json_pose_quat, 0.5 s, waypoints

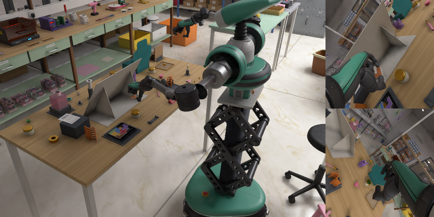R 497 -283 340, 33 -4 -94, 84 47 27, 24, tips 16 20 106, 17 74 108, 6 43 74, -10 40 66, -22 39 60. L 505 281 151, 33 4 -94, -84 47 -27, 17, tips 16 -24 107, 17 -68 109, 6 -45 63, -10 -43 56, -22 -41 51. Base. Camera -335 1503 1004, 40 -74 -53, -88 -47 0
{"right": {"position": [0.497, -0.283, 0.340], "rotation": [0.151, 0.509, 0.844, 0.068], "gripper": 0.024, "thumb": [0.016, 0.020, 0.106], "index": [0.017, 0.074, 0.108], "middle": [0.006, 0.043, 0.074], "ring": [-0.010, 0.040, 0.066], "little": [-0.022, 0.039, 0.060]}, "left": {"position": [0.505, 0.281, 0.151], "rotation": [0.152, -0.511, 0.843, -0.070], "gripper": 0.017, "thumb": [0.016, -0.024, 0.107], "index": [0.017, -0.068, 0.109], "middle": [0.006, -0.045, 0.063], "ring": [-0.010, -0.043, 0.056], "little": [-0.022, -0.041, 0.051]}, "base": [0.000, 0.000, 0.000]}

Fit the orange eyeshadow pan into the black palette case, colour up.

{"right": {"position": [0.498, -0.283, 0.340], "thumb": [0.016, 0.019, 0.106]}, "left": {"gripper": 0.002, "thumb": [0.016, -0.031, 0.104], "index": [0.018, -0.058, 0.105], "little": [-0.021, -0.041, 0.052]}, "base": [0.018, -0.119, 0.129]}
